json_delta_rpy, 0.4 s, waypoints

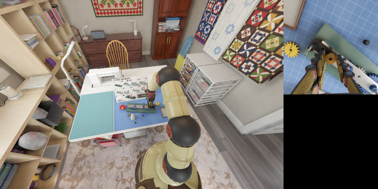R 597 -81 86, 0 0 -100, -38 93 0, 25. Camera 54 169 988, 61 -18 -77, -28 -96 0

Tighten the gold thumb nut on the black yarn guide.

{"arm": {"position": {"x": -0.9, "y": 0.6, "z": 0.4}, "grip": 0.27}}
